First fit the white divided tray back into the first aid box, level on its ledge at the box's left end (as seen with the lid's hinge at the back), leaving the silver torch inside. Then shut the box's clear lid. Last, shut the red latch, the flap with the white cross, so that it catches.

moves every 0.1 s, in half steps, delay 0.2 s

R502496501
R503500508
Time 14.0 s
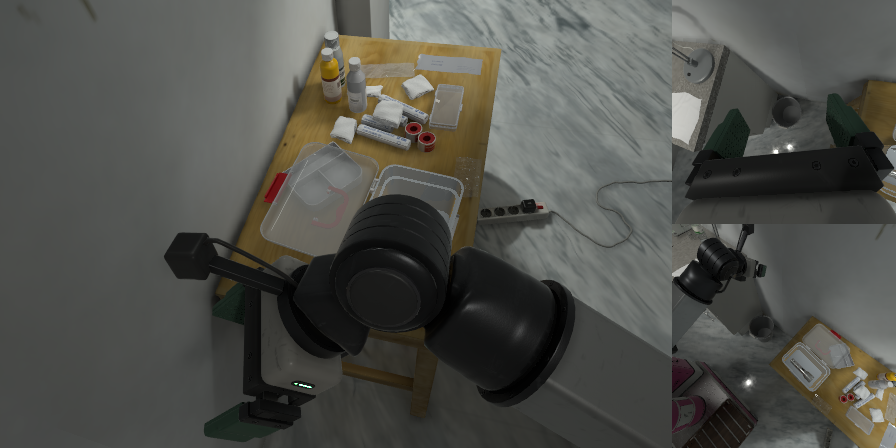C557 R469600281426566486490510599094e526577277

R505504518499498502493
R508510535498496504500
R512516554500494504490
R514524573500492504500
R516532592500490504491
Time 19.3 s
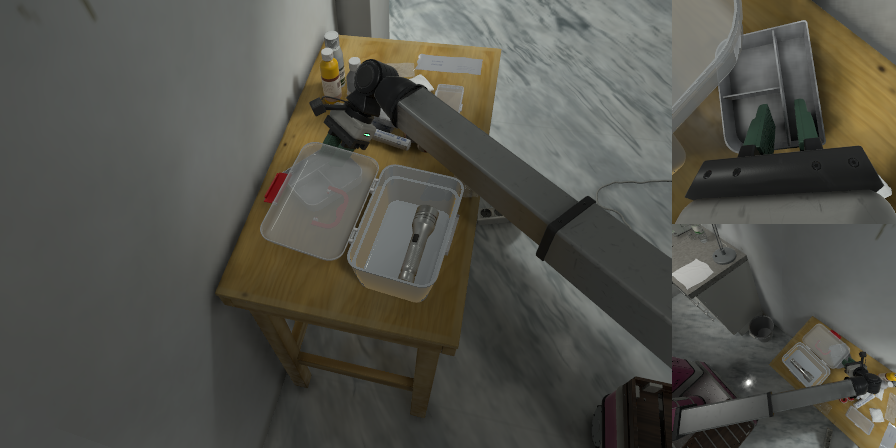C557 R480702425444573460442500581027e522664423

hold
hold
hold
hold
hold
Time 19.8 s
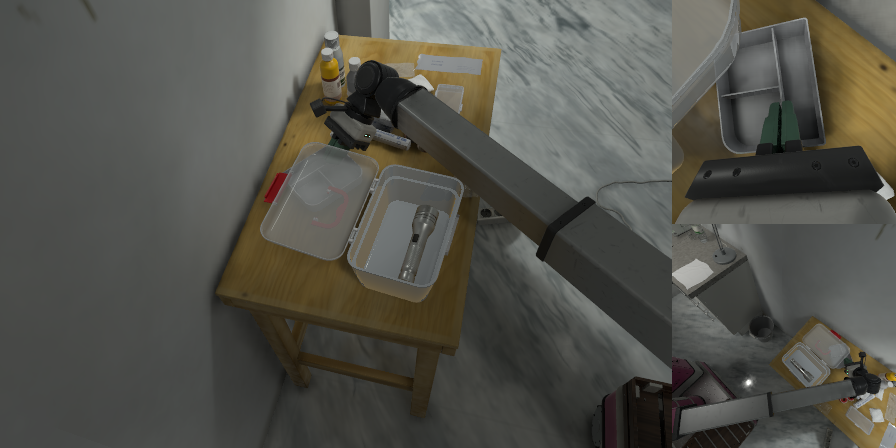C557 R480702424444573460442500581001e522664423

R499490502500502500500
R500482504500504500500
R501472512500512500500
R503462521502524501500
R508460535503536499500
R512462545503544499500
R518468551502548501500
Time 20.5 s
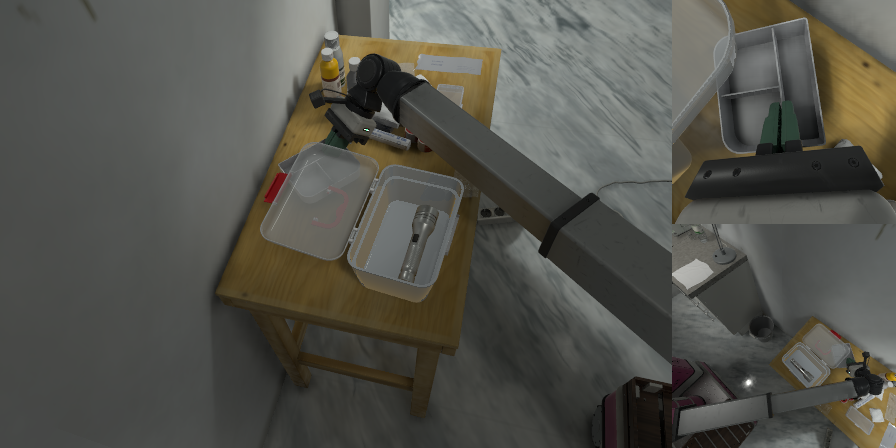C557 R480697427441573466450500587001e523659423

R525468550500552500500
R537460539500552500500
R545448526499550502500
R554438503498546504500
R557432483499542502500
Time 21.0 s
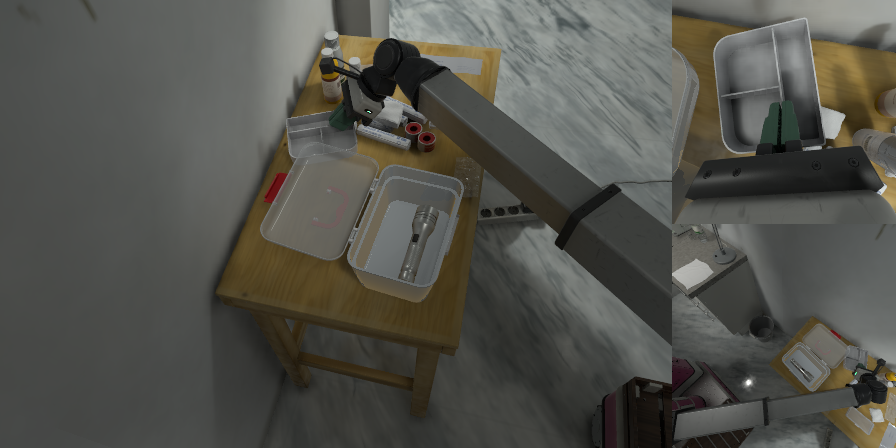C557 R486688440433574496493499600001e532651421

R555432458499534502500
R551442440499524502500
R545458424500516500500
R540472411500510500500
R535486404500506500500
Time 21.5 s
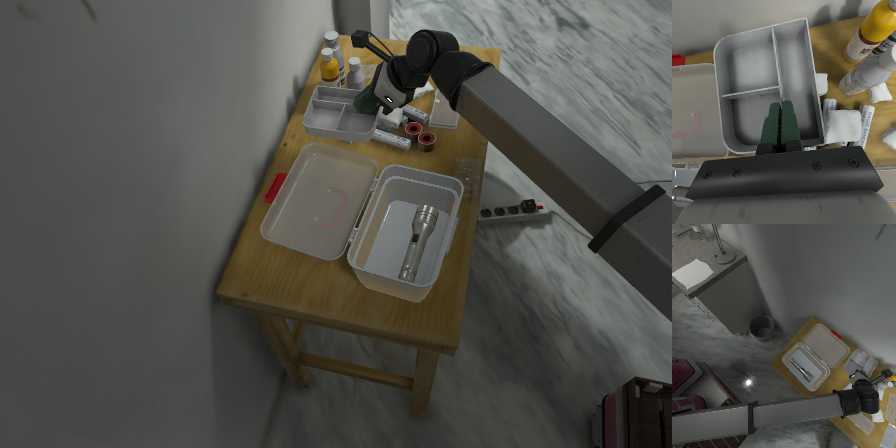C557 R500671433434573519528501596001e546637403

R532494400
R530498399501500498500
R529500397
R528502398500502500500
R528502398
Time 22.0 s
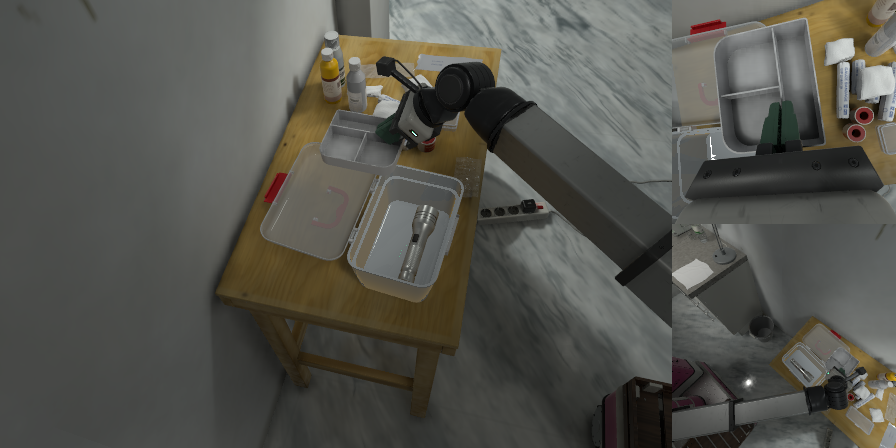C557 R509668407436573523534500594001e555634375

R529502397
R528502398499502502500
R527504402
R524504407
R522504422498500499500
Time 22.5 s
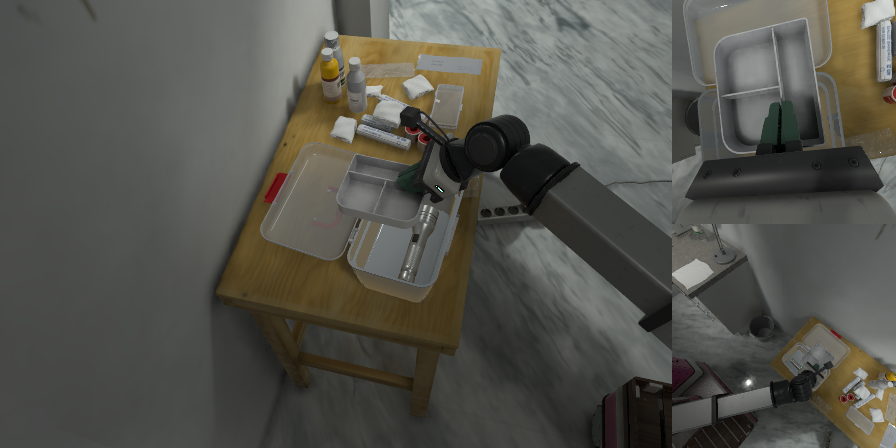C557 R517669379436573524535500594001e564636347

R518504438
R510502465500500500500
hold
hold
R502496501
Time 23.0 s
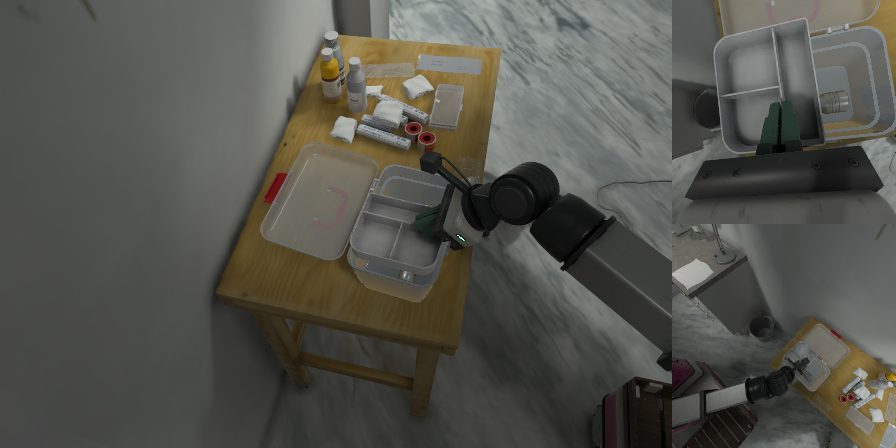C557 R522671360436573524536500593001e569637329

hold
R503502499
R501510498
R501518498502500501500
R500524500
R500526500501502503500
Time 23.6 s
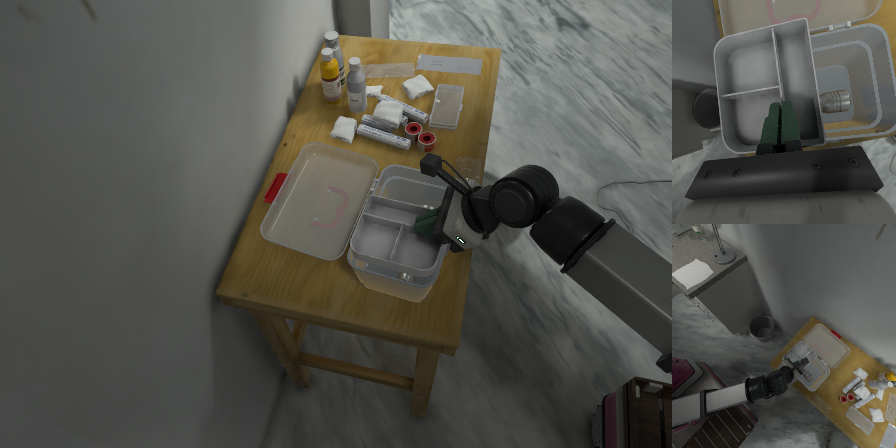C557 R522673359436573524536500593001e569639329

R501524498
R503522499500500500500
R502522501
R502520501
R502514501
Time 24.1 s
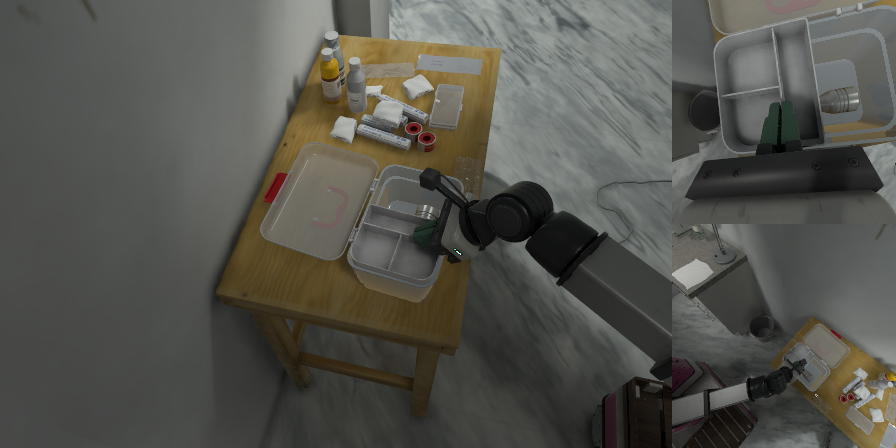C557 R521680359436572525536500593001e569645328

R502506501
hold
hold
R503498499500500500521
hold
hold
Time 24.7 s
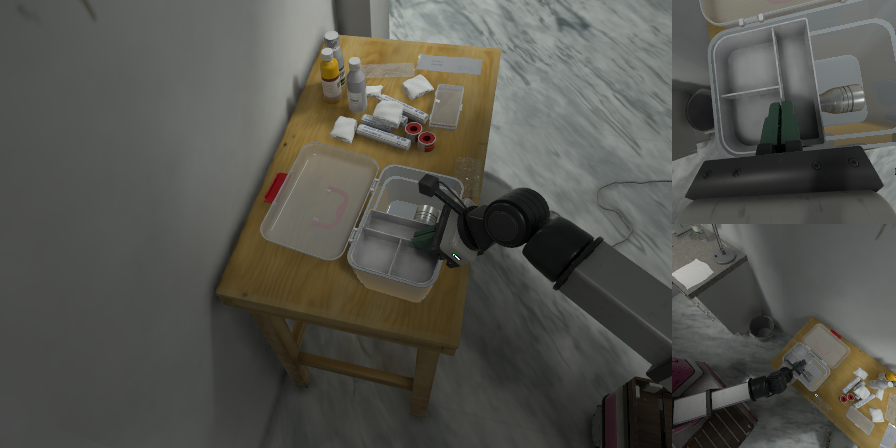C557 R521683359436572525536500593001e569648328

hold
R502492501
R502486501
R500478504499500502505
R497468512498498504500
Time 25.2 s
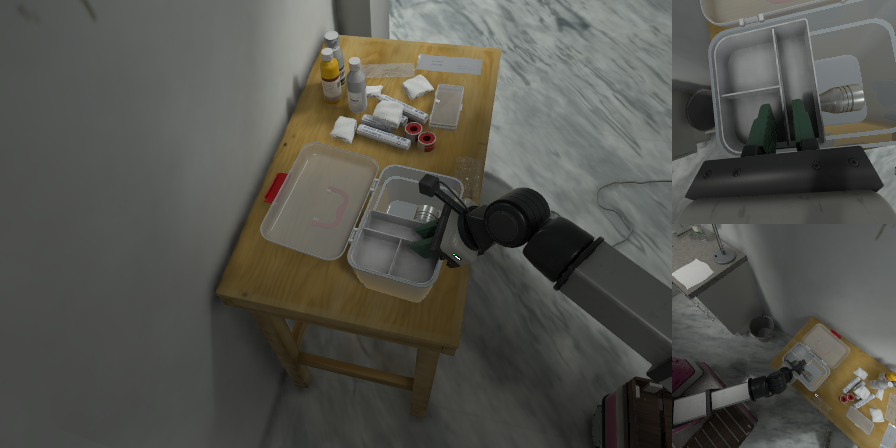C557 R521683359436573525536500593022e569648328

R492460527492494507519
R482456547486490511500
R475458566481486513516
R470466583475482515500
R465474592470480512517
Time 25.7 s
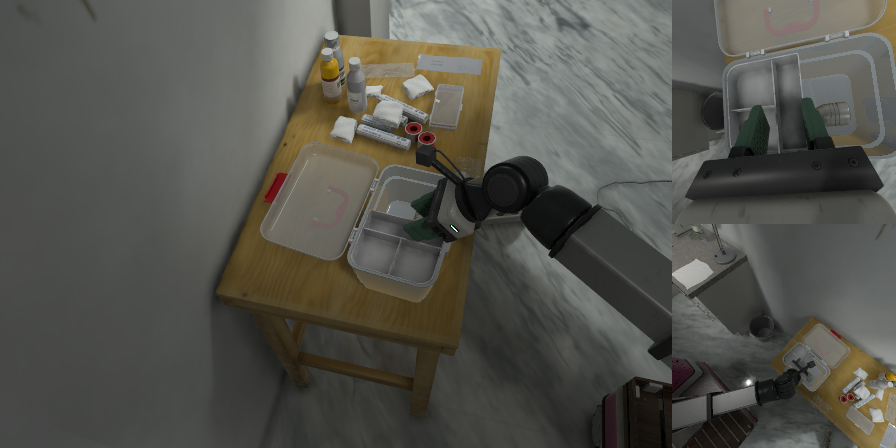C557 R518674367430570516531509595055e568642337

R465482596467478509500
R464490596465476503512
R464498596463474498500
R456508588461472495500
R452516579458470491500
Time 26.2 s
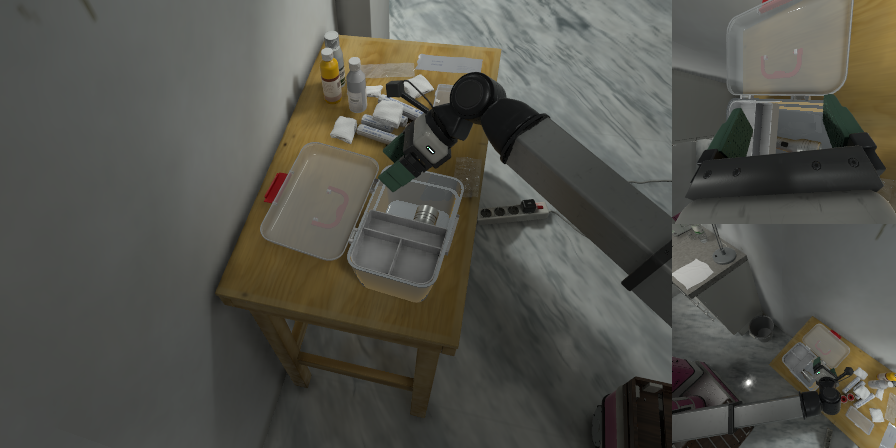C557 R508670392426564481510539591086e560639376

R442526566454468489500
R438532552451468488500
R438530537453470491500
R447526523459474494500
R464516511471482495500
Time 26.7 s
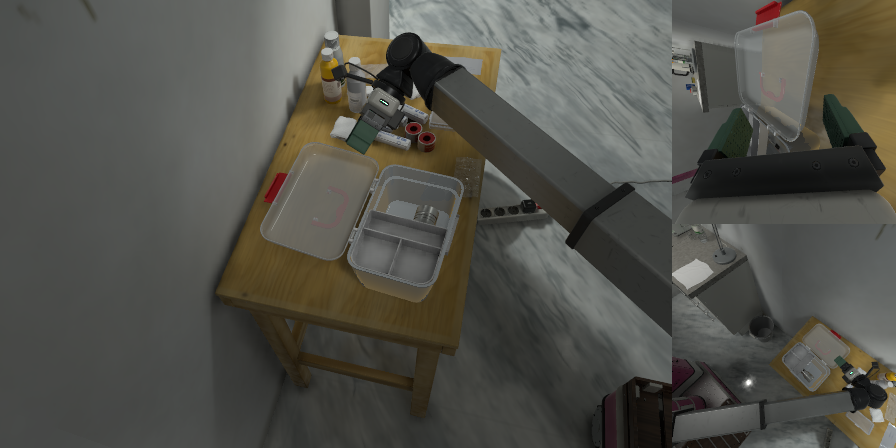C557 R491677411446550432491577563086e531652423

R485504504487492498500
R500498500
hold
hold
R496498494
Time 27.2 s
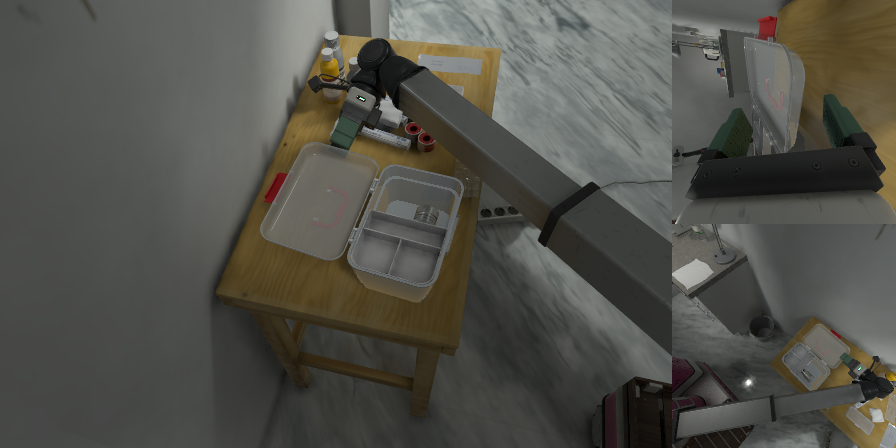C557 R486680413453541422488585552086e523658430

R491500487
R485502475
R482502467
R481498466503498504500
R483488470506494510491
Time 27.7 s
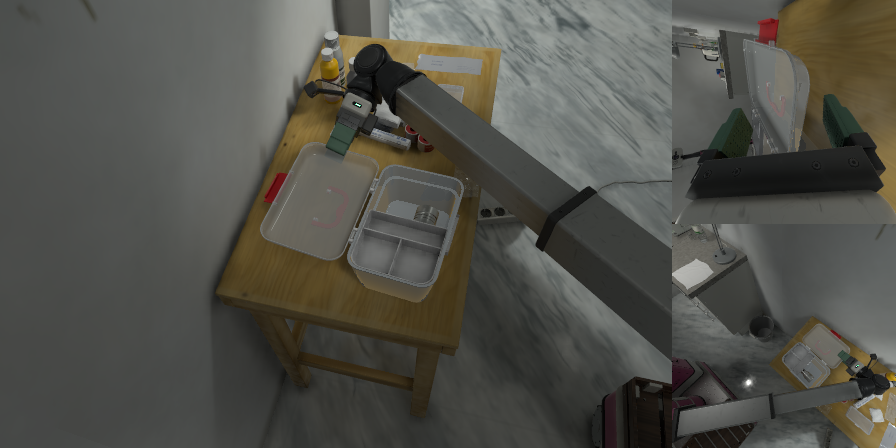C557 R483681409453541422488585552086e521659427

R492472480513488519500
R502456492519484529482
R511446501527478537500
R519440502533476542494
R527438499535474543500
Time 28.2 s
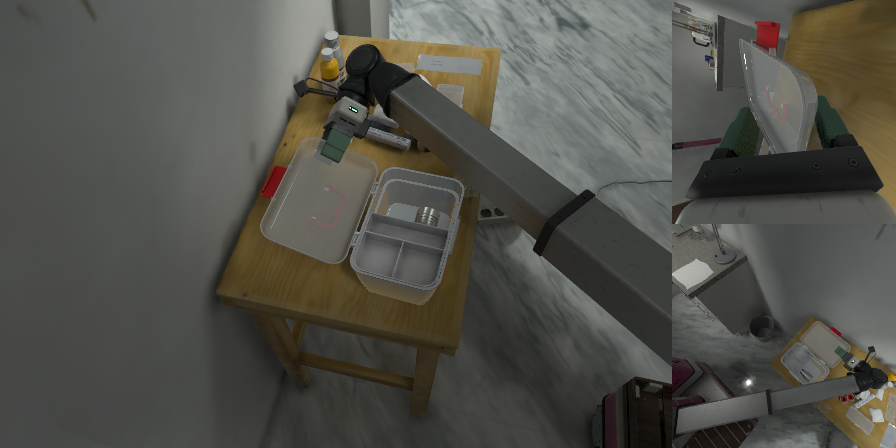C557 R481675403453542422468574559068e518654421

R537440497536474541495
R546442495537474539500
R555448491538474540496
R560458486538472540500
R565466484537472539500
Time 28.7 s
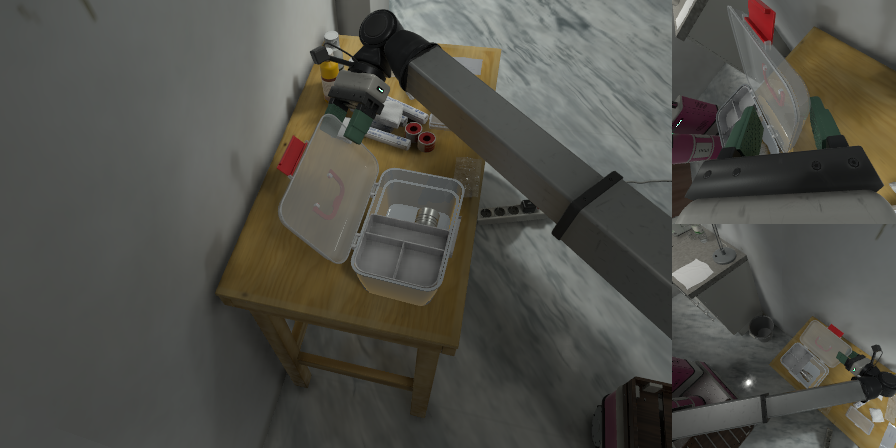C557 R490659403454550426431532565053e525637419

R568480483537472539500
R571488481537472538500
R569494482540474537500
R562498481540480537500
R549498481543492536500
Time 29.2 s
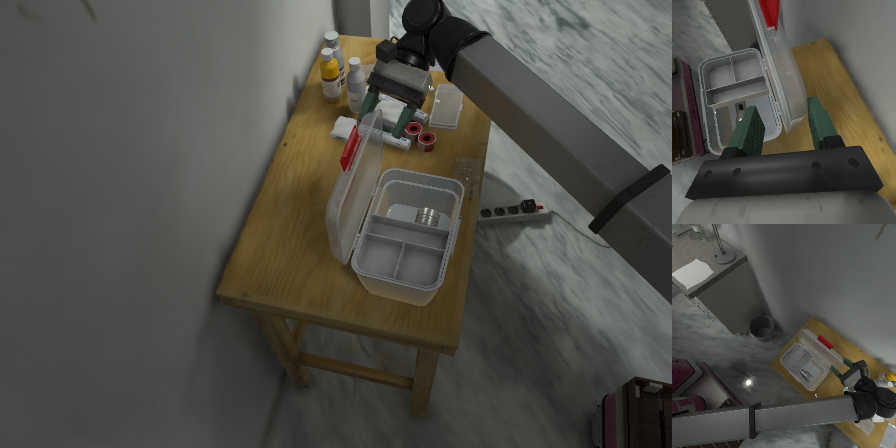C557 R508653399452558434413481546053e543627411

R537494478546504533503
R527490466548516529500
R521490455547524527500
R519496445545532521500
R520506439545536517500
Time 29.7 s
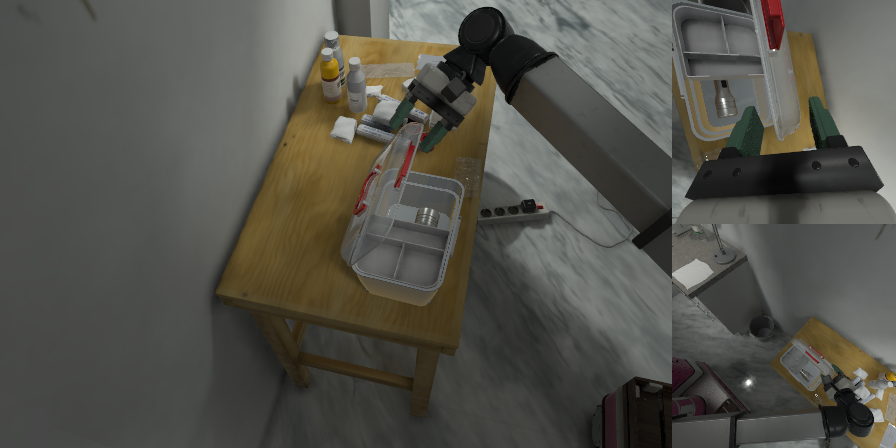C557 R519653390431563466428437528056e566624385

R523518433542534513500
R527528433539532512494
R534536438530526507500
R543540447521516503495
R545546461513508502500
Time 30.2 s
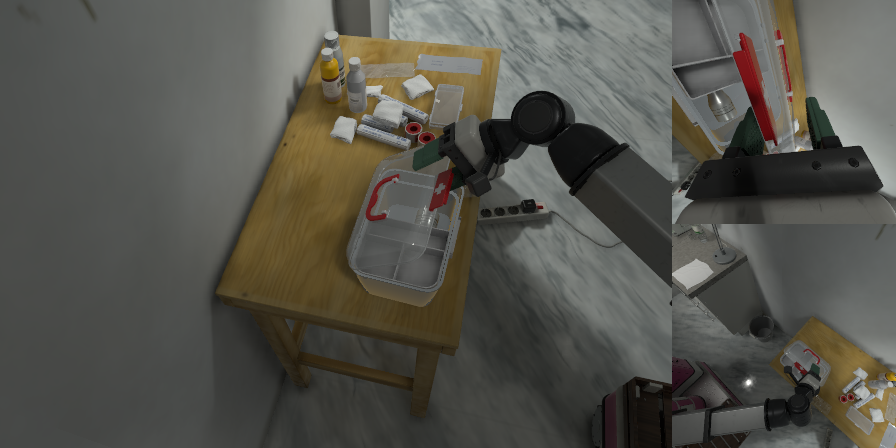C557 R525658374420559509443420521050e577630353

R541548473509502500496
R530548483
R522548491503498499500
R519542493503498499500
R519534493503498499500
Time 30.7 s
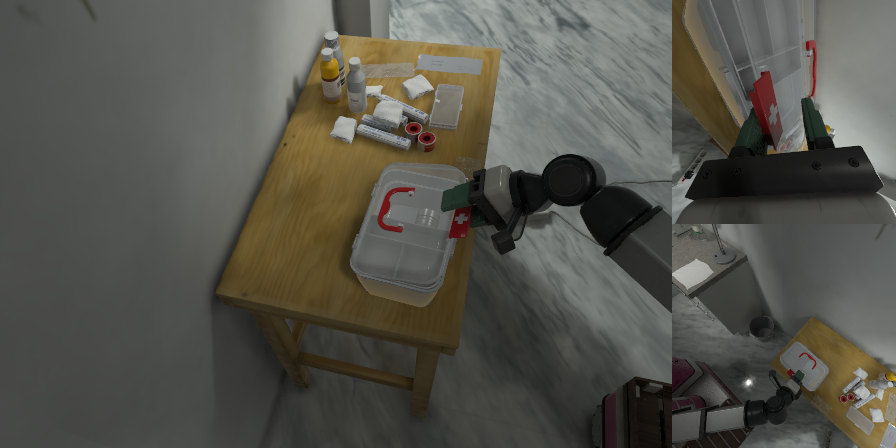C557 R535671366420557519445418515041e587643336

R521524488
R526512483
R528504482
R526500483
R514498489
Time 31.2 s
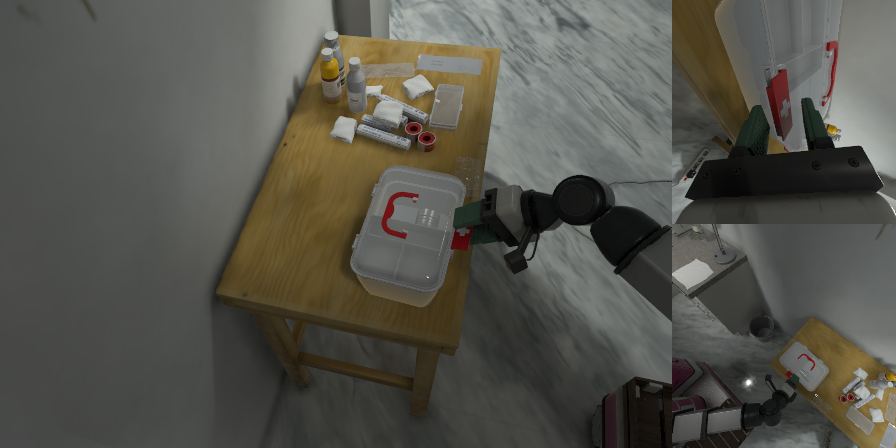C557 R540679363420557519445418513041e592651333

hold
hold
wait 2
R504498502
hold
hold
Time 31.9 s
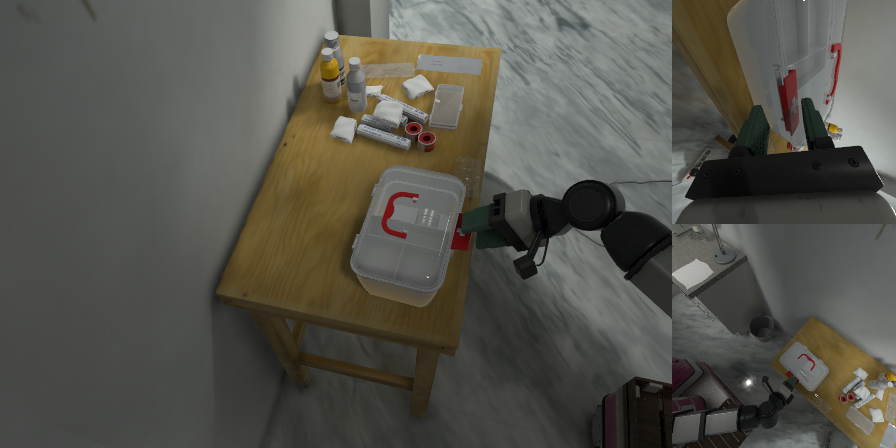C557 R543679361420557519444418513041e595651331

hold
R504502497
R507508494
R511518492
R512526493
R508528497
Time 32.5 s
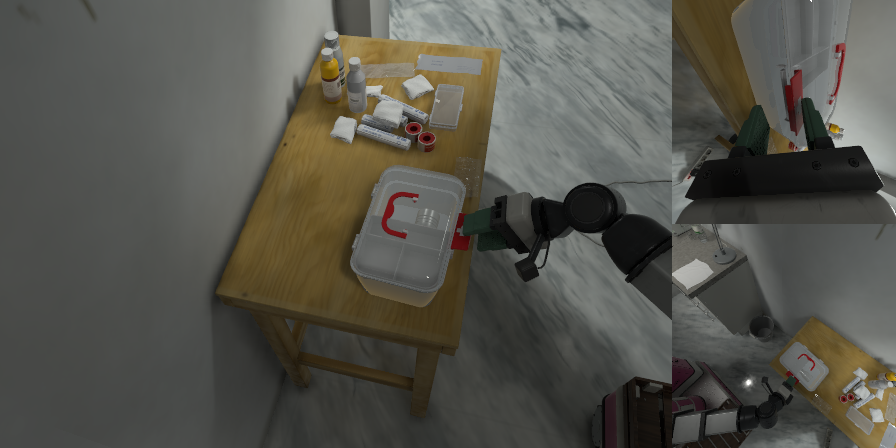C557 R543681360420557519444418513041e596652331

R503528499
R499524502
R496518503
R494510504
R492506503
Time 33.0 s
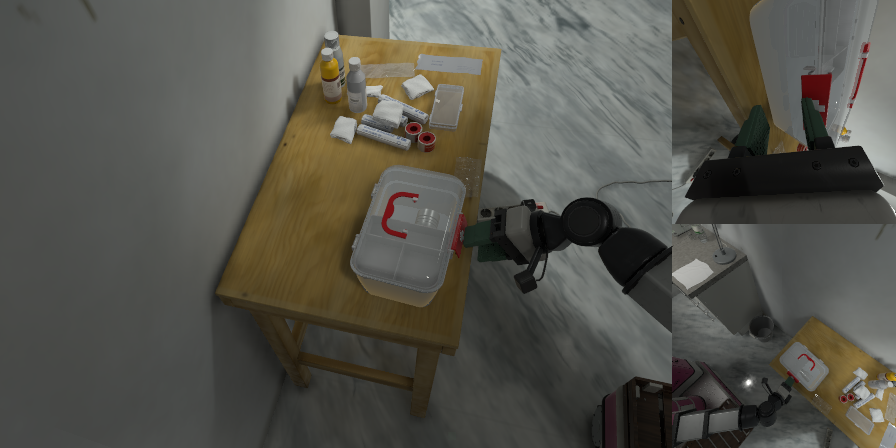C557 R544689360420557519445418513041e596660330

hold
hold
hold
R507494499
R514488498
R523472493500498500503
